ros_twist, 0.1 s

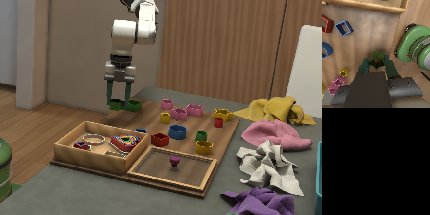R 615 -11 97, 0 1 -100, -90 -45 0, 46. Base. Camera 1385 -1466 643, -37 87 -32, 90 42 11

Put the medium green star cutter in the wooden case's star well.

twist: {linear: {x: 0.041, y: -0.274, z: 0.019}, angular: {x: -0.01, y: -0.01, z: -0.34}}
gripper: {position: 0.043}
cmd_vel: {linear: {x: 0.000, y: 0.000}, angular: {z: 0.00}}
